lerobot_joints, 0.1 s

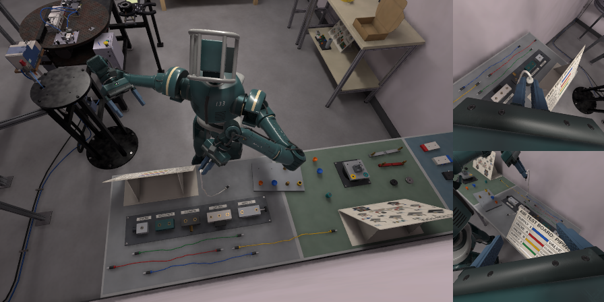R joints 62 79 -8 116 -49 87 -36, 331 -261 1361, 35 74 -58, 93 -19 32, 110. L joints 95 47 -58 123 79 -87 47, 454 115 1283, 63 -34 -70, -47 -88 1, 12. Torso joints 481. Base. Camera 768 309 2099, -46 -15 -88, -35 94 3
{"right_j1.pos": 61.8, "right_j2.pos": 78.9, "right_j3.pos": -7.6, "right_j4.pos": 115.8, "right_j5.pos": -48.8, "right_j6.pos": 87.3, "right_j7.pos": -35.5, "right_grip.pos": 100, "left_j1.pos": 94.9, "left_j2.pos": 47.0, "left_j3.pos": -58.2, "left_j4.pos": 122.9, "left_j5.pos": 78.6, "left_j6.pos": -87.1, "left_j7.pos": 46.9, "left_grip.pos": 11, "t1.pos": 481.1, "forward.pos": 0.0, "left.pos": 0.0, "turn_left.pos": 0.0}

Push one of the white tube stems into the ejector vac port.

{"right_j1.pos": 61.5, "right_j2.pos": 79.0, "right_j3.pos": -7.4, "right_j4.pos": 115.9, "right_j5.pos": -48.7, "right_j6.pos": 87.2, "right_j7.pos": -35.7, "right_grip.pos": 100, "left_j1.pos": 90.4, "left_j2.pos": 41.7, "left_j3.pos": -63.3, "left_j4.pos": 117.9, "left_j5.pos": 70.1, "left_j6.pos": -81.6, "left_j7.pos": 45.2, "left_grip.pos": 0, "t1.pos": 481.7, "forward.pos": -0.1, "left.pos": 0.0, "turn_left.pos": 0.0}
